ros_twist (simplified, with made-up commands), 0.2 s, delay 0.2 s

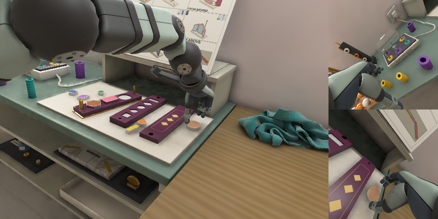R 527 -584 807, 0 1 -100, 92 -39 -1, 50, tips 13 8 105, 20 71 105, 5 71 105, -8 34 55. L 485 241 931, 0 0 -100, -100 0 0, 81, tips 13 10 103, 18 -89 104, 3 -89 105, -11 -90 102. Base. Camera -48 -674 1096, 86 27 -43, 34 -94 9

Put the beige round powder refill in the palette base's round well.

right_twist: {linear: {x: -0.002, y: 0.002, z: -0.004}, angular: {x: 0.00, y: 0.00, z: 0.00}}
right_gripper: {position: 0.050}
right_thumb: {thumb_x: 0.000, thumb_y: 0.000, thumb_z: 0.000}
right_index: {index_x: 0.000, index_y: 0.000, index_z: 0.000}
right_middle: {middle_x: 0.000, middle_y: 0.000, middle_z: 0.000}
right_ring: {ring_x: 0.000, ring_y: 0.000, ring_z: 0.000}
left_twist: {linear: {x: 0.000, y: 0.000, z: 0.000}, angular: {x: 0.00, y: 0.00, z: 0.00}}
left_gripper: {position: 0.081}
left_thumb: {thumb_x: 0.000, thumb_y: 0.000, thumb_z: 0.000}
left_index: {index_x: 0.000, index_y: 0.000, index_z: 0.000}
left_middle: {middle_x: 0.000, middle_y: 0.000, middle_z: 0.000}
left_ring: {ring_x: 0.000, ring_y: 0.000, ring_z: 0.000}
cmd_vel: {linear: {x: 0.000, y: 0.000}, angular: {z: 0.00}}
